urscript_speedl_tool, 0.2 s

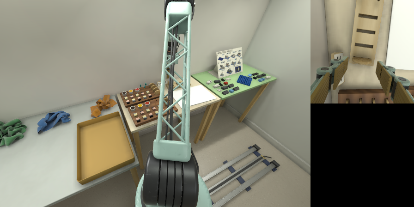R 139 627 1063, 0 100 0, 28 0 -96, 72. Base. Camera 738, 0 67 74, 100 0 0

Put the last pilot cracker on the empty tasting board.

speedl(in_tool([0.000, -0.002, 0.064, 0.00, 0.00, 0.00]), a=5)
rq_move(151)
set_base([0.000, 0.000, 0.00])
